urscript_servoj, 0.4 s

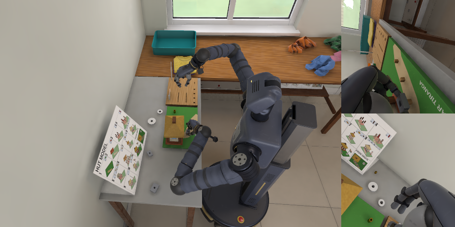R joints 112 57 -79 117 89 -84 44, 478 -192 313, 0 0 -100, 95 31 0, 21, tips 15 29 124, 24 64 125, 6 65 125, -10 40 66, -21 39 60. L joints 56 22 -83 130 20 -76 6, 397 -61 44, 58 6 -81, -12 99 0, 15, tips 15 -25 124, 15 -66 125, 7 -44 65, -10 -42 58, -21 -41 53. Torso joints 574. Base. Camera 201 717 1187, 24 -59 -77, -94 -33 -4
servoj([1.9606, 1.0018, -1.3726, 2.0481, 1.5523, -1.4700, 0.7728]) # right
rq_move(200) # right
set_thumb([0.015, 0.029, 0.124]) # right
set_index([0.024, 0.064, 0.125]) # right
set_middle([0.006, 0.065, 0.125]) # right
set_ring([-0.010, 0.040, 0.066]) # right
set_little([-0.021, 0.039, 0.060]) # right
servoj([0.9772, 0.3878, -1.4485, 2.2739, 0.3486, -1.3247, 0.1130]) # left
rq_move(215) # left
set_thumb([0.015, -0.025, 0.124]) # left
set_index([0.015, -0.066, 0.125]) # left
set_middle([0.007, -0.044, 0.065]) # left
set_ring([-0.010, -0.042, 0.058]) # left
set_little([-0.021, -0.041, 0.053]) # left
set_torso([0.574])
set_base([0.000, 0.000, 0.0000])

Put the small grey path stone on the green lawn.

rq_move(202) # right
set_middle([0.006, 0.064, 0.125]) # right
set_little([-0.021, 0.039, 0.059]) # right
servoj([0.9808, 0.3914, -1.4411, 2.2624, 0.3803, -1.3065, 0.1037]) # left
rq_move(255) # left
set_thumb([0.015, -0.030, 0.123]) # left
set_index([0.015, -0.061, 0.124]) # left
set_middle([0.007, -0.044, 0.066]) # left
set_ring([-0.010, -0.042, 0.059]) # left
set_base([0.000, 0.000, 0.0001])
